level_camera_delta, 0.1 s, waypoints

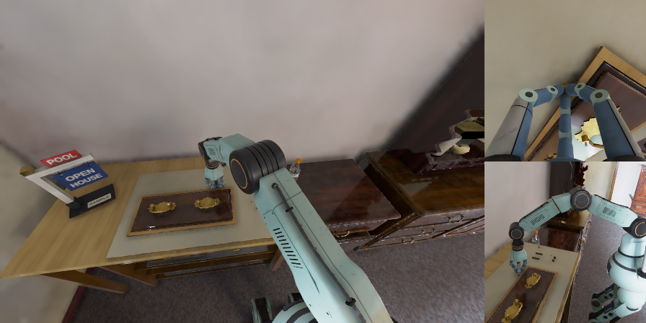R -135 690 498, 0 100 -1, 11 -1 -99, 6, tips 0 -12 146, 9 5 146, -9 5 146. Base. Camera 724, 0 72 69, 100 0 0

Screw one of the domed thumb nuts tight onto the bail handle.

R500501503500501499494t500503499i495498498m503498498 B500500500
